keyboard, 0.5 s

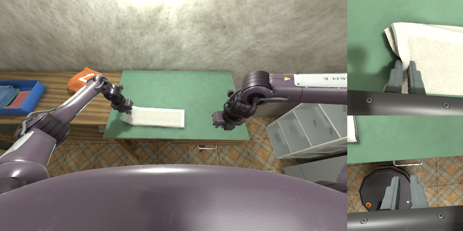R 214 546 258, 0 99 14, 100 0 -1, 16. L -288 716 432, 10 99 5, 99 -10 -5, 8. Base. Head 0 60. Camera 759, 0 87 50, 100 0 0

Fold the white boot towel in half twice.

L> d15 r32 s1 i1 x4
